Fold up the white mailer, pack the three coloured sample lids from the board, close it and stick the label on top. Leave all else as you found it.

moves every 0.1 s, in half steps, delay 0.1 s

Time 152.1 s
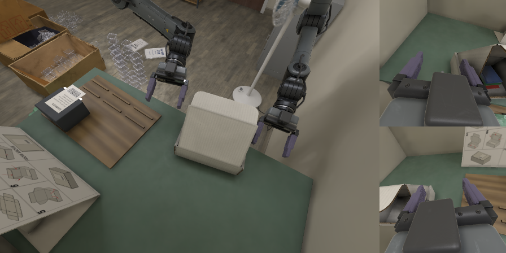C559 R493607340478530407403499523083e449580447 L578625305460536416410500543094e638588432

R533446515502464532469 L497512505510512494500
R542456505503456538500 L495510505509510496500
R551460501505456538500 L496512507509510496500
R558462498505456536500 L500512508510510494500
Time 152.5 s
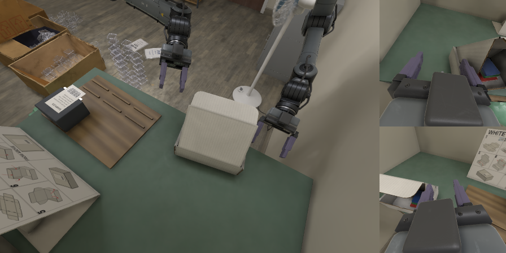C559 R502597342499529404404473493052e439574446 L577627306454543422414500551094e642587429

R561464497505454536500 L500510506507510496500
R561468495505454538500 L499506504505506497500
R560474492505456536500
R561478487505456536500
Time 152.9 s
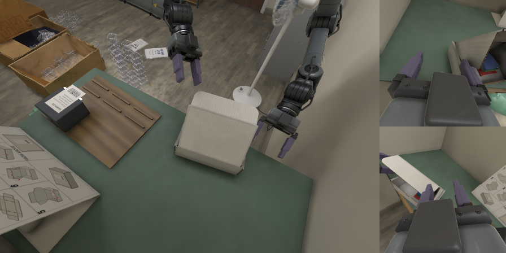C559 R515590341521535409423449462052e433569439 L577629307452547426416500554094e645586427

R563484481509458537500e483486430
R567494472523468539500
R571500464533480539500
R563504462530488535500e597568442
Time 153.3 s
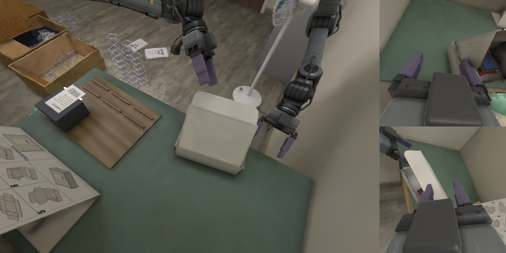C559 R530588335529556423452438437052e437572421 L577629307452547426416500554094e645586427

R546508464525492531500e642590493
R538516471524492529500
R538514472523492524500
R532508473519494521500
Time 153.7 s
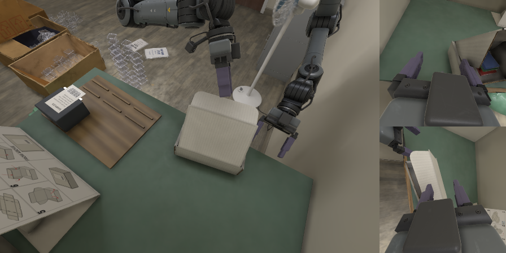C559 R539590328519574436470442424052e467588418 L578629308452547426416500554094e645586427

R518504484
R505502495503498503500
hold
R501500502500500500500
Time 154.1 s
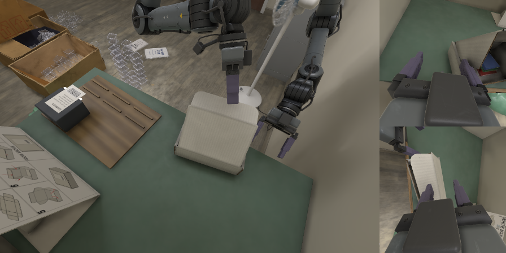C559 R541591326516578440474444421052e474589415 L577629308452547426416500554094e645586427

hold
hold
hold
R502504500 L500502500
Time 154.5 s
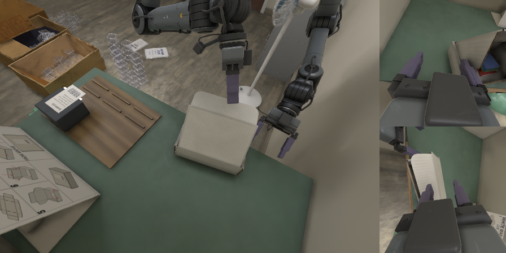C559 R542591326516578439474444421052e473589415 L577629307452547426416500554094e645586427

R500520500502500499500 L493512502
R498538501507500498500 L490524506
R499548504509500496500 L494528509
R501550504509500496500 L500526508
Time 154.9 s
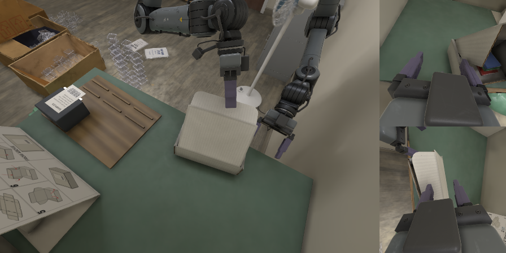C559 R541598326517580443473448419052e476590419 L576632308452546426416499554094e643587427

R500548500509500498500 L503530511
R499546498509500498500 L505534514
R496538493509500496500 L505534514
R498536491507500498500
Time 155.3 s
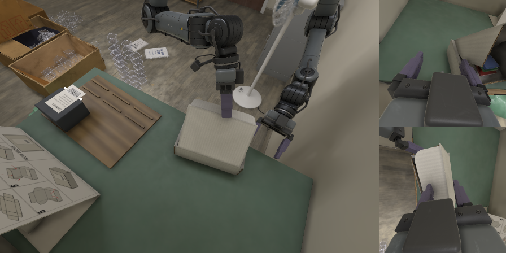C559 R541607325519584449472454415052e483592425 L576632308450543425416496554094e643587428

R509544498504500499500
R517548506
R516540508
R509528506
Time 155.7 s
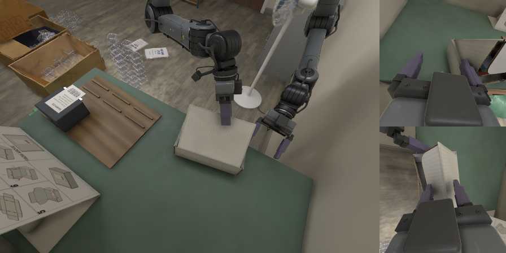C559 R544616326519585451472457414052e481591424 L576632308449543425416495554094e643587428

R505524503
R501524502
R500524502
R500524500
